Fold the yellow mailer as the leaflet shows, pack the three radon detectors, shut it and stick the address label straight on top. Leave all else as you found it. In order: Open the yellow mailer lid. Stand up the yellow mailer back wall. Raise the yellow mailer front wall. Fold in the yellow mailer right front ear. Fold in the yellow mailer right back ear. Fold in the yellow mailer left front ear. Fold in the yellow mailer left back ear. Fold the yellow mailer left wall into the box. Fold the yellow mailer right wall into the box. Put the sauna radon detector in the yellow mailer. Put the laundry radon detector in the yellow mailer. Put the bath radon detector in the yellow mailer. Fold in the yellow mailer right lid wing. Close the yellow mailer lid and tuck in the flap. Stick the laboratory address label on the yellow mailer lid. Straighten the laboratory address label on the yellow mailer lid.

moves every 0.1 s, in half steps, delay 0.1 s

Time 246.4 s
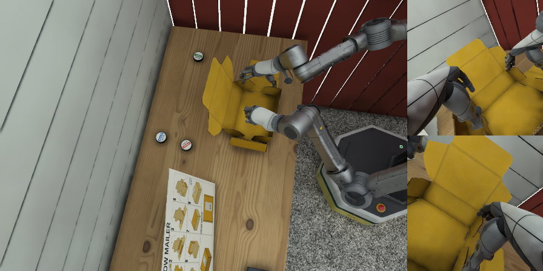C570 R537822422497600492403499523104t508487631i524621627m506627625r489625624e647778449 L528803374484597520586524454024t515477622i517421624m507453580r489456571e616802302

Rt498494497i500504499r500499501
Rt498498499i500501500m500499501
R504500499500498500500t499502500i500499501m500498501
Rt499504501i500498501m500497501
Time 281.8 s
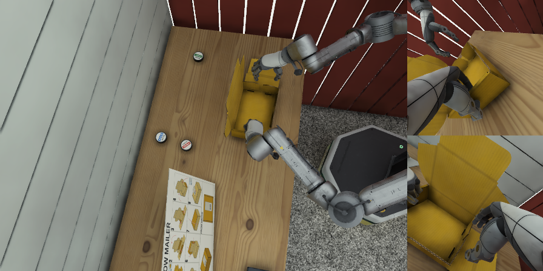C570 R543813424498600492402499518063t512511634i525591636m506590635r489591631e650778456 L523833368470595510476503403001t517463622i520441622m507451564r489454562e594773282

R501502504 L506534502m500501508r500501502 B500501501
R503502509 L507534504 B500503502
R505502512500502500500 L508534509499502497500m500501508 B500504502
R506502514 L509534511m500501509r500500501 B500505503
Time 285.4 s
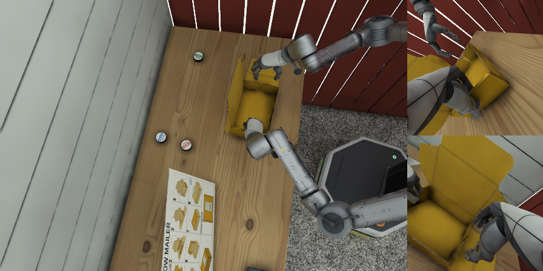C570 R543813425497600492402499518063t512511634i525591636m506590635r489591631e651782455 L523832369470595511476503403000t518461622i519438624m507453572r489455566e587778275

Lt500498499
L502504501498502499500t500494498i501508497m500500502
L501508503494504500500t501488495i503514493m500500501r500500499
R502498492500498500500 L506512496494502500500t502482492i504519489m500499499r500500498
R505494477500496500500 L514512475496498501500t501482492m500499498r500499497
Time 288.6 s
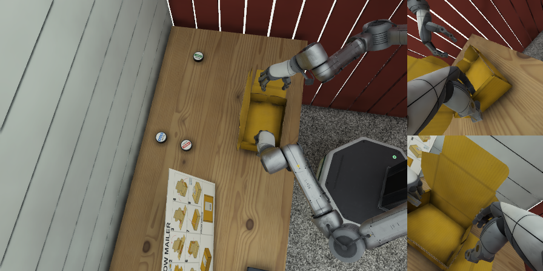C570 R550808410498600492401499511063t512511634i525591636m506590635r489591631e651784452 L533826353470595507479500402007t517466622i518433623m507453572r489455564e593777257

L504464508499494496500t499505500i499495500m500500506r500501505
L507474511500488494500t500503501i500498501m500500502r500501505
L507482517501484492500t499505500i499496500m500500502
L508488520501480490500t500502500i500498500m500500502
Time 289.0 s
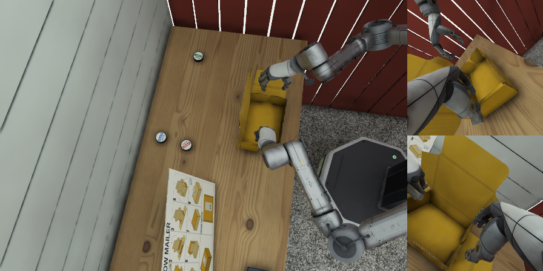C570 R550808410498600492401499511063t512511634i525591636m506590635r489591631e651784452 L534820355473596505486501401013t516470622i518429624m507453577r489456570e592776258

L510492522502478488500t499505500i499495500m500500503r500500501
L509494524502476488500t500502500i500498500
L509496524502476488500t499505500i499496500
L511496525500476487500t500502500i500499500m500500501
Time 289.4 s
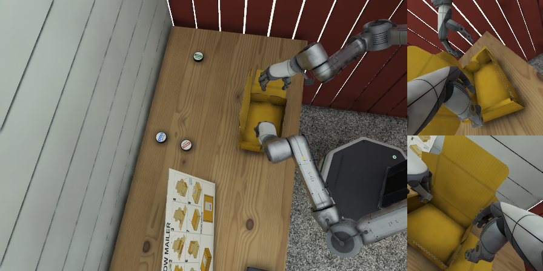C570 R550808410498600492401499511063t512511634i525591636m506590635r489591631e651784452 L536819360482598502504503400020t516475622i517424623m507453580r489456571e592779262

L511496525502476488500t499505500i499496500
L511496525502476488500t500502500i500498500
L511498525502476488500t499504500i499495500
L510498522499476489500t500501500i500499500
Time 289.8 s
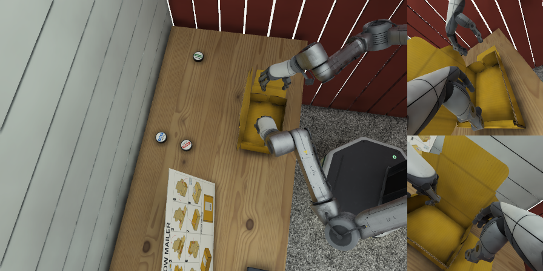C570 R550808410498600492401499511063t512511634i525591636m506590635r489591631e651784452 L538819365491600500521502402026t515479622i517420623m507453580r489456571e593782267

L509504524499476489500t499504502i499496501
L510514522502476488500t500502501i500499500
L509542518501482490500t499505503i500496502
L507572511500488494500t498507505i500493506
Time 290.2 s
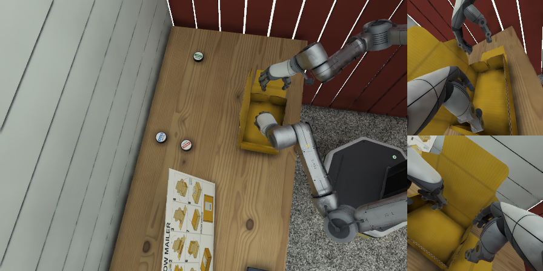C570 R550808410498600492401499511063t512511634i525591636m506590635r489591631e651784452 L540822370499600500537500407031t514482624i516417624m507453580r489456571e594787273

L504584506t497512509i500494508
L504578501t498509507i500496507
L503558499t499504503i500495504
L504540499t500501501i500496502
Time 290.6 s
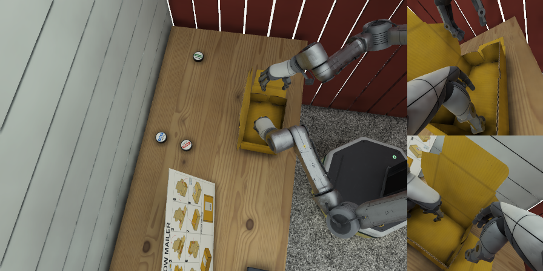C570 R550808410498600492401499511063t512511634i525591636m506590635r489591631e651784452 L541838370501600500539499408046t512493633i516409634m507453580r489456571e599792276

L503528499
L501522498t500499500
L501518498
Lt500498500
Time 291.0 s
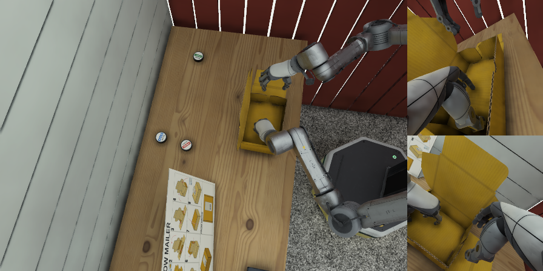C570 R550807410498600492401499511063t512511634i525591636m506590635r489591631e651784452 L541841371500600500539500408047t511493633i516407634m507453580r489456571e600793276

hold
Lt500497500i500498501
hold
R501500503 L503518499
R503500505 L503518503t501496500i500497500 B500502501
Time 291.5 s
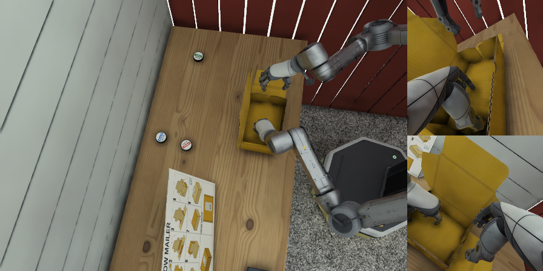C570 R550808410498600492401499511063t512511634i525591636m506590635r489591631e651784452 L541840371500600501539501408047t511494633i516408635m507453580r489456571e600793276

R505502512 L505518510 B500503502
R506502514 L506518514i500496500 B500505503
R508502520 L509518518498502499500t501495500 B500506503
R511502525500502500500 L510518522 B500508504
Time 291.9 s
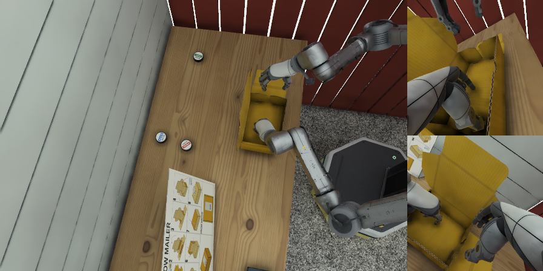C570 R550808410498600492401498510063t512511634i525591636m506590635r489591631e651784451 L541840371500600500539501408047t511493633i517408634m507453580r489456571e600793276

R510500526 L510518526499502497500 B500509505
R512500529500502500500 L513518531499502497500t501494500i500495500 B500510506
R514500534501504498500 L514518534498502499500 B500511507
R517502539 L515518538498504499500 B500512507
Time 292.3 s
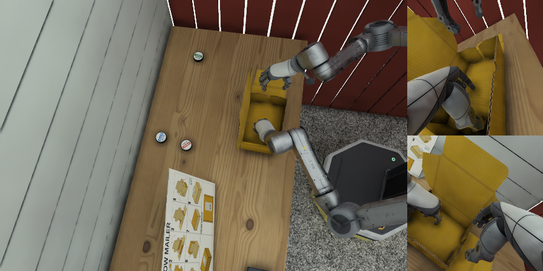C570 R550808410498600492401498510063t512511634i525591636m506590635r489591631e651784450 L541840370500600500539500408047t512493633i516407634m507453580r489456571e599793275

R518502542500504500500 L516518543t501494500 B500513508
R519502544 L517518545500502500500i499496501 B500514508
R519500546500504500500e528494530 L518518548500504500500 B501515509
R520502548 L518518550 B501515509
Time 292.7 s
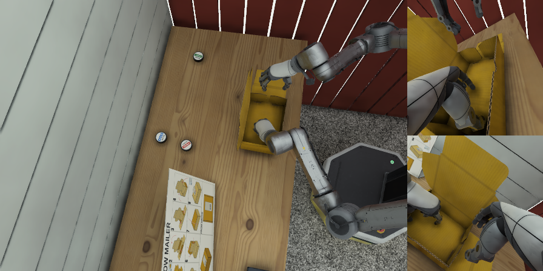C570 R550808410498600492401498510063t512511634i525591636m506590635r489591631e652784449 L541840370499600501539501408046t512492633i516407635m507453580r489456571e598794274

R520502548500504500500 L517518552499504497500i499495500 B500516510
R523502552500504500500 L519518552i499494500 B500517510
R525500554500504500500 L521518553498504499500t501494501i499493500 B500517510
R523500553501504498500 L520518555i499493499 B500517511
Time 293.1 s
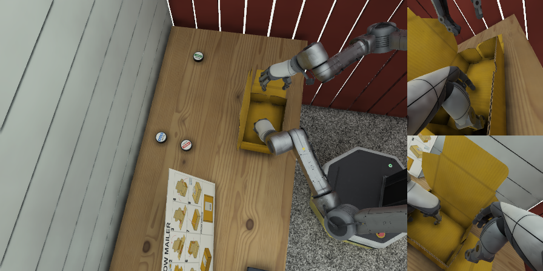C570 R550808410497600492401498510063t512511634i525591636m506590635r489591631e654783447 L541840371500600501539501408044t512491633i516408635m507453580r489456571e596794274

R522502555501504498500 L520518557496504499500t501496501i499493499 B500518511
R523502553500504500500 L520520555498504499500 B500518511
R523502552500504500500 L519518552500504500500 B500518510
R525502552500504500500 L519518552 B500517510
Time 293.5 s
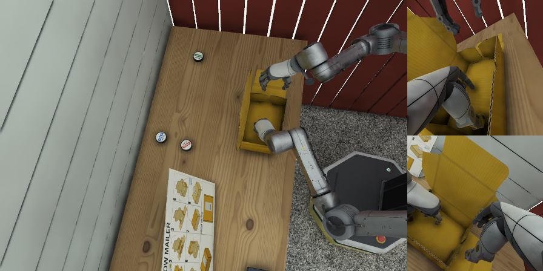C570 R550808410498600492401499510063t512511634i525591636m506590635r489591631e655782445 L541840370500600500539500408045t512490633i516404634m507453580r489456571e595793273

R523500553500504500500 L519518552500504500500t500498500i500498500 B500517510
R521502551500504500500 L520518550i500498500 B500516511
R520500548500504500500 L518518548500504500500t500498500i500498500 B500516510
R521502547501504498500 L517518545i500499500 B500515509
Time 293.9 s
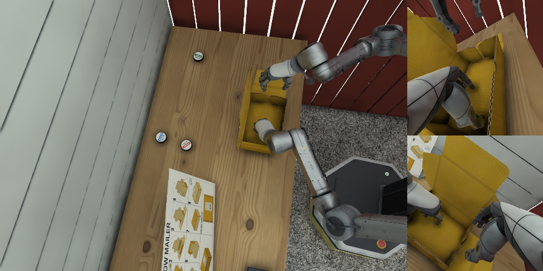C570 R550808409498600492401498510063t512511634i525591636m506590635r489591631e656780442 L541840370500600500539500408045t512490633i516404634m507453580r489456571e595791273

R519500546500504500500 L516518543500502500500t500499500i500500501 B500515509
R518502542500504500500 L514518540500502500500t500499500 B500514509
R518502537 L516518537500504500500i500501500 B500513508
R516500535500502500500e523484520 L513518531t500501500 B500512507
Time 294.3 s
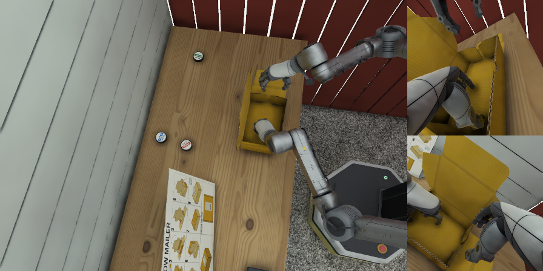C570 R550808409498600492401498510063t512511634i525591636m506590635r489591631e658778439 L540840370500600500539500408045t512490633i516404635m507453580r489456571e595790273

R514502534500504500500 L512518529t500501500i500502500 B500511506
R512500529 L511518525500502500500 B500509506
R511500525 L508518520t500501500i500503500 B500508505
R510500520 L507518517t500502500 B500507504
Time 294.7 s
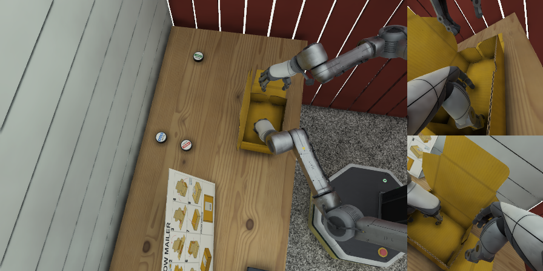C570 R550807409497600492401498510063t512511634i525591636m506590635r489591631e659776438 L541841370500600500539500408045t512490633i516404634m507453580r489456571e595788273

R507502517501502498500 L506518513i500504500 B500506503
R505502510 L506518506500502500500t500502501 B500504503
R502500507 L504518501i500504501 B500503502
Li500505501
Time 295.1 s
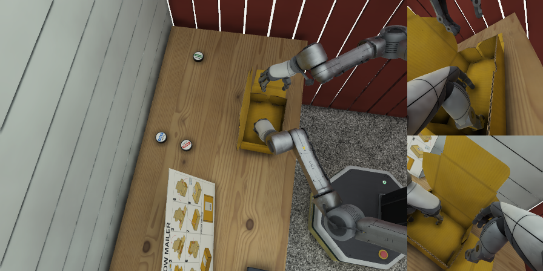C570 R550808409498600492401499510063t512511634i525591636m506590635r489591631e659775437 L540841370500600500539500408046t512491633i516404634m507453580r489456571e595787273

R500500500
L501518492
Lt499503500i500505500
Li501506500
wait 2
L501500498
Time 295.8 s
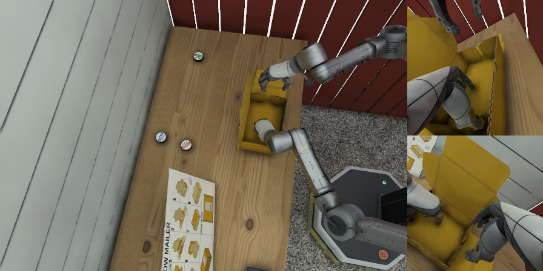C570 R550808409498600492401499510063t512511634i525591636m506590635r489591631e659775437 L540840371500600500539500408046t512491633i516405634m507453580r489456571e595787273

Rt500497500i499504501m500492497r500497500
Rt499491501i496512501m499472485r499478493
Rt498485500i495514500m499462465r499459474 Lt500499500i500501500
Rt498485499i494512499m500471457r500458449 Li500500501
